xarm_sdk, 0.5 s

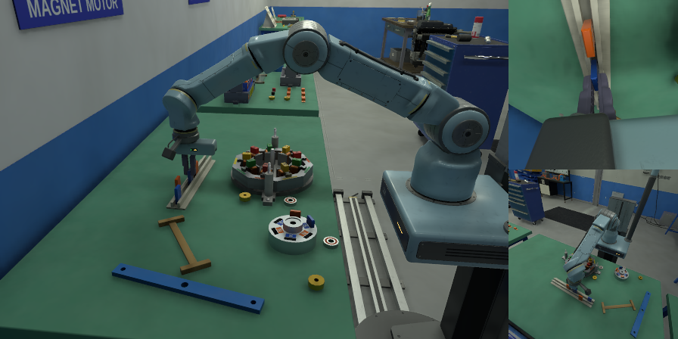R 722 2 50, 0 0 -100, -100 -1 0, 7. Base. Camera 450 920 498, 9 -90 -43, -99 -10 1
arm.set_servo_cartesian([722.2, 2.3, 50.4, 179.8, -0.1, -89.6])
arm.set_gripper_position(77)
base.move(0.0, 0.0, 0.0)

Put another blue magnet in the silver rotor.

arm.set_servo_cartesian([711.9, 11.9, 101.4, 179.9, -0.1, -86.4])
arm.set_gripper_position(0)
